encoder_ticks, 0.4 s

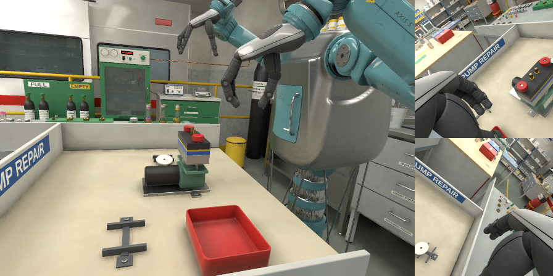R joints 128 21 -83 106 -96 96 -96, 464 -33 369, 0 0 -100, 100 0 0, 96, tips 15 -12 123, 21 106 124, 4 106 125. L joints 6 67 37 129 83 -91 26, 397 382 248, 0 -18 -98, -100 9 -2, 35, tips 15 -22 124, 24 -72 125, 6 -73 125. Torso joints 264. Base. Camera 535 834 284, -13 -96 -24, -99 12 6
3509,2284,1107,3251,957,3144,958,96,15,-12,123,21,106,124,4,106,125,2111,2808,2470,3511,2991,1014,2343,35,15,-22,124,24,-72,125,6,-73,125,264,0,0,2048

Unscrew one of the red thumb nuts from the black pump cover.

3508,2284,1107,3252,956,3143,959,96,15,-12,123,21,106,124,4,106,125,2334,2812,2195,3511,2948,1045,2409,35,15,-22,124,23,-72,125,6,-73,125,265,0,0,2048
